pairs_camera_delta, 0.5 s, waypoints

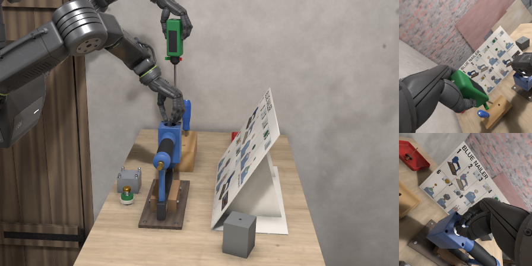R -81 -42 1417, -2 97 25, 100 4 -4, 10, tips 13 27 105, 18 46 105, 2 54 107, -11 45 103, -23 46 92. L -74 -290 1519, -3 95 30, -97 -10 22, 36, tips 13 -17 104, 18 -65 106, 3 -66 105, -10 -59 102, -23 -61 92. Base. Camera 1463, 2 -94 -34

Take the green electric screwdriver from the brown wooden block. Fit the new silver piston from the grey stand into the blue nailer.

R: position x=+0 y=-8 z=-3 rotation rx=+0.0 ry=+0.0 rz=+0.1 grip=+30 thumb thumb_x=+0 thumb_y=-13 thumb_z=+0 index index_x=+0 index_y=+20 index_z=+1 middle middle_x=+1 middle_y=+13 middle_z=-1 ring ring_x=+0 ring_y=+22 ring_z=-1 little little_x=+0 little_y=+22 little_z=-1 | L: position x=+0 y=-1 z=+0 grip=-15 thumb thumb_x=+4 thumb_y=-38 thumb_z=-16 index index_x=-1 index_y=+24 index_z=-6 middle middle_x=+0 middle_y=+15 middle_z=-5 ring ring_x=+0 ring_y=+2 ring_z=+0 little little_x=+0 little_y=+0 little_z=+0 | base forward=+0 left=+0 turn_left=+0.0
